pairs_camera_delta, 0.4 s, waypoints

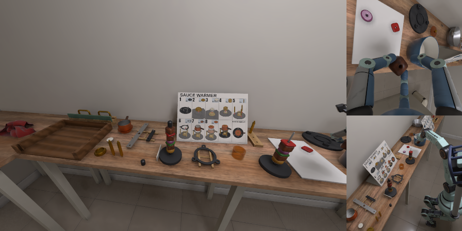R 667 94 427, 51 50 70, 82 -6 -57, 37, tips 0 -29 147, 20 12 145, -23 14 146. Base. Camera 478, 0 -88 -47

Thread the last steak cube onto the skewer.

position x=-47 y=-30 z=-14 rotation rx=+0.2 ry=-15.5 rz=-8.0 grip=-15 thumb thumb_x=+0 thumb_y=+3 thumb_z=-1 index index_x=+0 index_y=+0 index_z=+0 middle middle_x=+2 middle_y=-3 middle_z=-1 | base forward=+0 left=+0 turn_left=+0.0
